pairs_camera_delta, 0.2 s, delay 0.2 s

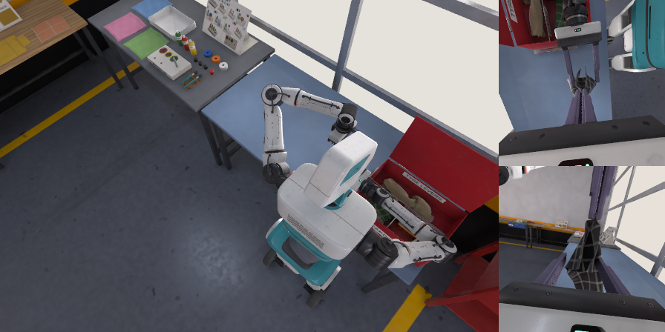R 407 -10 1447, -69 -57 45, 71 -64 28, 76. L 399 -76 1361, 9 48 87, -71 64 -28, 3. Base. Camera 1489, -8 -48 -87

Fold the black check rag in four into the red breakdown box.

R: position x=+0 y=-1 z=-1 rotation rx=+0.0 ry=-0.2 rz=-0.4 grip=-40 | L: position x=+0 y=+0 z=+0 grip=+3 | base forward=+0 left=+0 turn_left=+0.0
